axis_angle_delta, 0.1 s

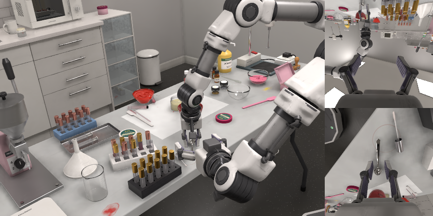R 616 -248 42, -4 -20 -98, 98 -20 0, 30. L 687 53 238, 8 -99 -14, 100 8 1, 91. Camera 894 770 717, -16 -88 -45, -97 21 -8

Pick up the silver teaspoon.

right position: 0.0 0.1 -0.4; rotation: 0.00 0.06 -1.00 1.0; gripper: 2.7
left position: 0.0 0.0 0.0
